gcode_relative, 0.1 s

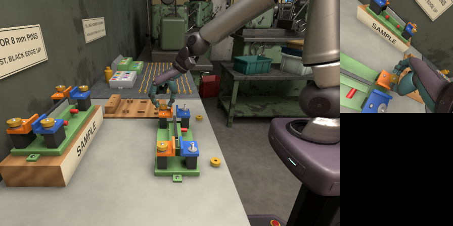R 505 -174 102, -1 -1 -100, 100 -6 -1, 29, tips 16 26 124, 24 70 125, 6 70 125, -10 40 66, -22 39 59. Base. Camera 502 531 408, -3 -90 -44, -100 2 1

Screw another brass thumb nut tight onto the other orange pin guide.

G91 G1 X-0.1 Y0.2 Z0.4 A0.1 B-0.1 C11.9 S33.5
